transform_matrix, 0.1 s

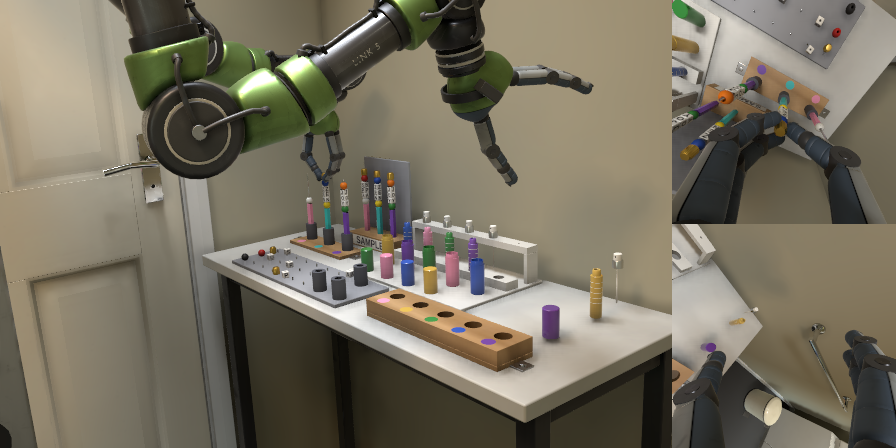R 578 -348 300, 78 -24 -58, 47 -39 79, 126, tips 0 -75 146, 12 74 147, -12 74 147. L 653 295 167, 0 -1 -100, -38 93 -1, 2, tips 0 10 145, 12 -12 147, -12 -6 146. Base. Camera -174 -952 416, 55 80 -24, 81 -58 -7
right matrix: 0.412 0.467 0.783 0.578 0.890 -0.390 -0.235 -0.348 0.195 0.794 -0.576 0.300; gripper: 0.126; thumb: 0.000 -0.075 0.146; index: 0.012 0.074 0.147; middle: -0.012 0.074 0.147
left matrix: -0.926 -0.379 0.003 0.653 -0.379 0.925 -0.012 0.295 0.002 -0.012 -1.000 0.167; gripper: 0.002; thumb: 0.000 0.010 0.145; index: 0.012 -0.012 0.147; middle: -0.012 -0.006 0.146
base: 0.000 0.000 0.000

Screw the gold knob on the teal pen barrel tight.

left matrix: -0.973 0.229 0.003 0.654 0.229 0.973 -0.002 0.296 -0.003 -0.002 -1.000 0.167; gripper: 0.000; thumb: 0.000 0.003 0.142; index: 0.012 -0.004 0.144; middle: -0.012 -0.003 0.145
